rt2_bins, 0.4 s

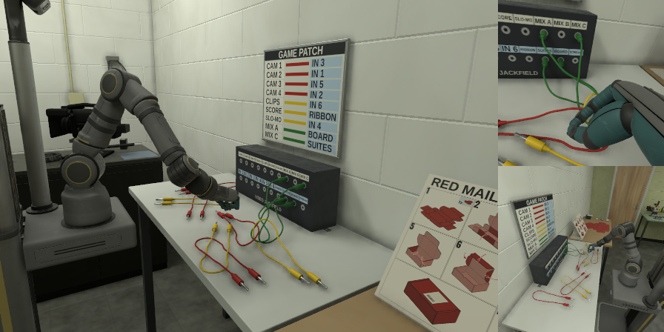R 413 -232 103, 30 52 -80, 86 -51 0, 0, tips 13 34 103, 15 42 104, 5 36 62. Base. Camera -21 -1065 459, 50 83 -24, 86 -51 1

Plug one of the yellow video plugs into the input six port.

0 139 148 96 128 128 128 221 127 113 131 126 144 131 128 128 129 128 128 128
